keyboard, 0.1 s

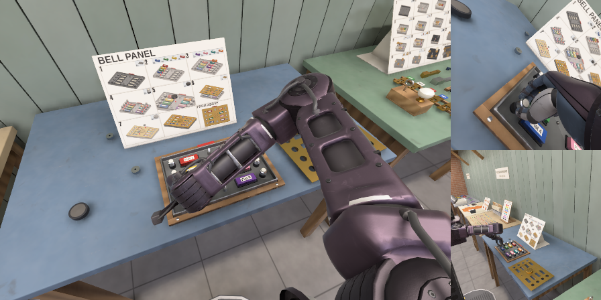R -123 522 281, -1 100 3, -52 -3 86, 14, tips 12 26 104, 20 52 105, 5 53 105, -8 36 47, -18 35 43. Base. Camera 564, 0 76 65, 100 0 0

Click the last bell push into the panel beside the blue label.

> f2 x14 thumb -1 -7 2 index 1 3 1 middle 0 3 1
